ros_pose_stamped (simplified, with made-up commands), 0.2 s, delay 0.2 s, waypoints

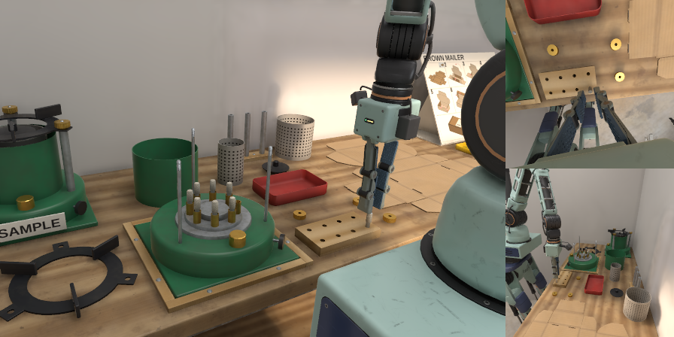R 338 -167 77, 0 0 -100, 14 -99 0, 22. Base. Camera -112 361 398, 79 -48 -39, -50 -87 5
pose: {position: {x: 0.3380, y: -0.1670, z: 0.0772}, orientation: {x: 0.998, y: 0.070, z: -0.002, w: 0.000}}
gripper: {position: 0.0222}
base: {forward: 0.0000, left: 0.0000, turn_left: 0.000}

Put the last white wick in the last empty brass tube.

pose: {position: {x: 0.3380, y: -0.1680, z: 0.0543}, orientation: {x: 0.998, y: 0.070, z: -0.002, w: 0.004}}
gripper: {position: 0.0013}
base: {forward: -0.0002, left: 0.0001, turn_left: 0.000}
